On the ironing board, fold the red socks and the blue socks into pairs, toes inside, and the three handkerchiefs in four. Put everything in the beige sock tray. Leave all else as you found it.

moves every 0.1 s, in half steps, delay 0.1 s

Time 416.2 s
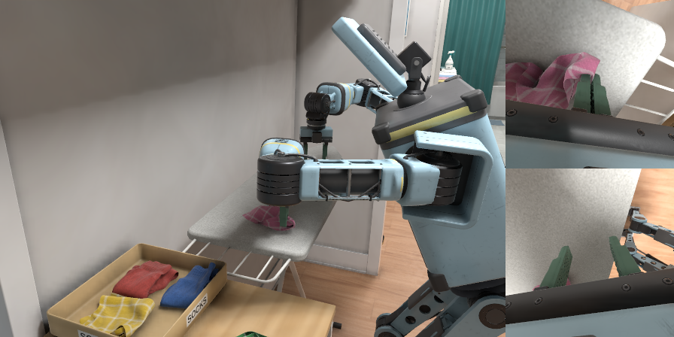C519 R556622602499600500600501495055e612567655 L523645524498600502470502405002e514579447

L508510485497502499500
L508508485496502499500
hold
L502502499
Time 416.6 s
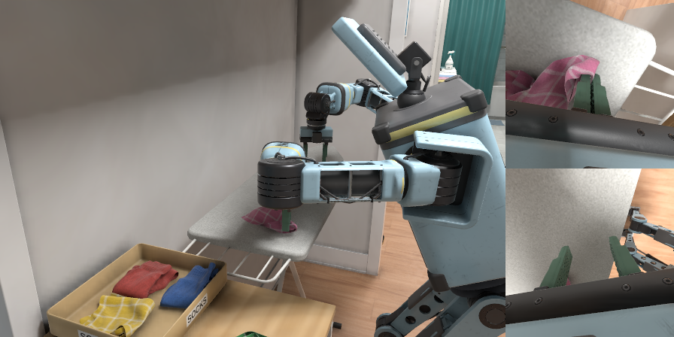C519 R556622602499600500600501495055e612567655 L525647520500600500469500405002e514580445

hold
L500500500
R497500499
R491500492
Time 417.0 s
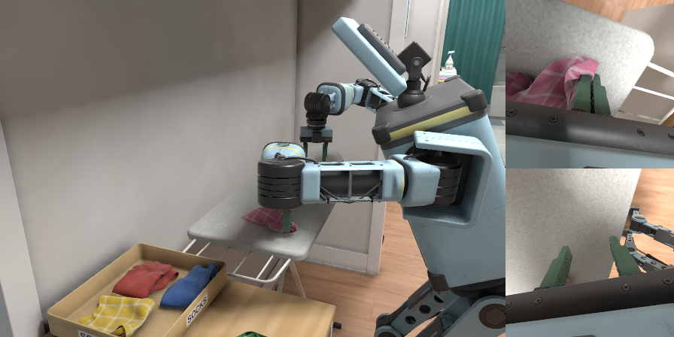C519 R555622602499600500600501495055e612567655 L525648520500600499469499405002e514580445

R481500487500502500500
R471500482500504500500
R465500475500504500500
R455500470500506500500
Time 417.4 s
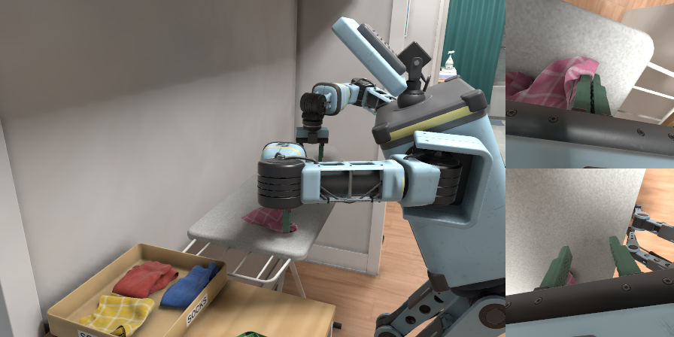C519 R551622598499600500600501493055e607566654 L525648520500600499469499405002e514580445

R445500465500508500500
R436500457500508500500
R430500453498508501500e431488455
R427500450498508501500
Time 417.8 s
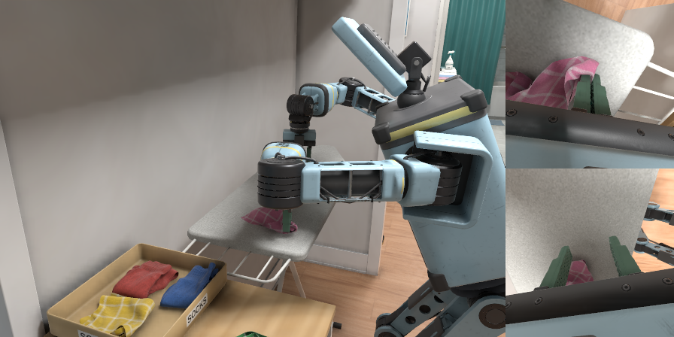C519 R538622590500600500599500488055e594565647 L525648520500600499469499405002e514580445

R428500452500508500500
R435500455500508500500
R444500461500508500500
R452500469500506500500
